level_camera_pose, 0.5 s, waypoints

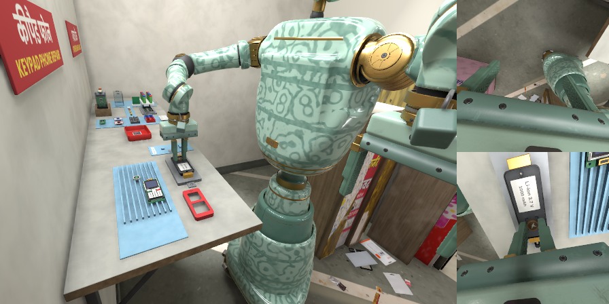R -139 336 642, 0 100 0, -87 0 -50, 19. L 228 176 220, 0 100 0, -51 0 86, 110. Base. Camera 373, 3 43 90, 100 -8 0
R465584411500600500413500450019 L557544305500600500449500586110 B500500500

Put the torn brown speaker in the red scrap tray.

R453575422500600500413500450017
